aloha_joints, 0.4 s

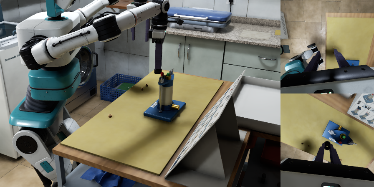R joints 113 9 -98 65 -68 96 61, 519 -32 203, 0 0 -100, -9 -100 0, 21. L joints 121 47 -93 100 -65 105 -48, 420 230 249, 0 0 -100, 97 -22 0, 60. Torso joints 321. Base. Camera 535 -1424 713, -6 90 -42, 100 7 1
[2.117, 0.828, -1.630, 1.747, -1.136, 1.839, -0.829, 0.47, 1.970, 0.152, -1.705, 1.130, -1.180, 1.674, 1.062, 0.16, 0.321, 0.000, 0.000, 0.000]

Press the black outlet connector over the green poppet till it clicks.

[2.117, 0.829, -1.630, 1.747, -1.136, 1.839, -0.829, 0.47, 2.016, 0.165, -1.723, 0.907, -1.172, 1.782, 1.083, 0.00, 0.321, 0.000, 0.000, 0.000]
